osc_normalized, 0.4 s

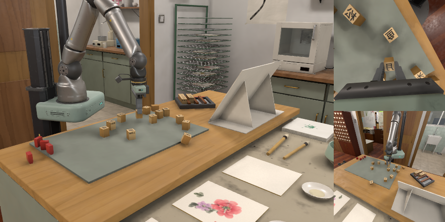R 435 -113 61, 0 0 -100, -45 89 0, 27. Base. Camera 835 -1341 468, -21 93 -30, 98 22 1

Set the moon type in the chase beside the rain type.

[0.089, 0.142, 0.283, 0.013, -0.002, -0.191, 1.00, 0.000, 0.000, 0.000]
